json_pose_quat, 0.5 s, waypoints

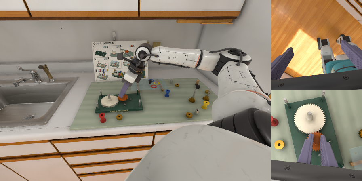R 487 -404 81, 41 16 -90, 37 -93 0, 18. L 319 192 244, 0 0 -100, 0 -100 0, 128. Base. Head -51 35. Camera 125 -69 443, 51 -64 -57, -78 -62 0
{"right": {"position": [0.487, -0.404, 0.081], "rotation": [0.043, -0.957, -0.184, -0.220], "gripper": 0.018}, "left": {"position": [0.319, 0.192, 0.244], "rotation": [0.001, 1.000, 0.000, 0.000], "gripper": 0.128}, "base": [0.000, 0.000, 0.000], "head": [-0.897, 0.610]}

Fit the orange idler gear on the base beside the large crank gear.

{"right": {"position": [0.488, -0.403, 0.064], "gripper": 0.000}}
